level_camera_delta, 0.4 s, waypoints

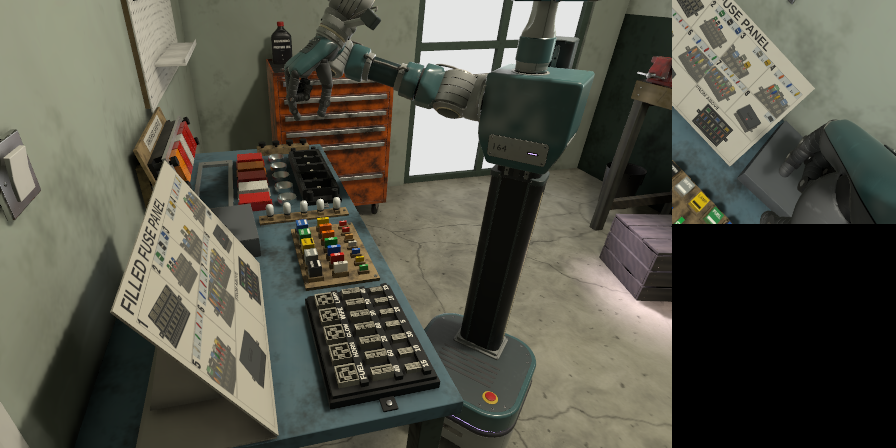R -54 229 831, 1 100 0, -89 0 -45, 22, tips 15 21 124, 15 73 125, 6 43 74, -10 40 66, -22 39 59. Camera 556, 0 51 86, 100 0 0

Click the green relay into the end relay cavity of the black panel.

R475658505500521500499t500500500i500500500m500500500r500500500l500500500
